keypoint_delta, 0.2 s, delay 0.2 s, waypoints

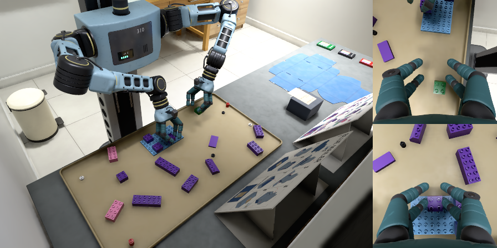R -22 747 690, 33 86 -38, -76 0 -66, 20, tips 19 -18 131, 19 18 131, -19 21 132, -19 -21 132. L 75 727 864, -33 85 -40, -75 2 66, 45, tips 19 31 131, 19 -31 131, -19 -31 131, -19 30 131. Base. Camera 805, 3 70 72, 100 -4 0

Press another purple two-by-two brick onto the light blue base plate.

R498502503504500505497500499t500500500i500500500m500471487r500530486 L511499525493502524489504507t500500500i500500500m500500500r500500500 B500500500
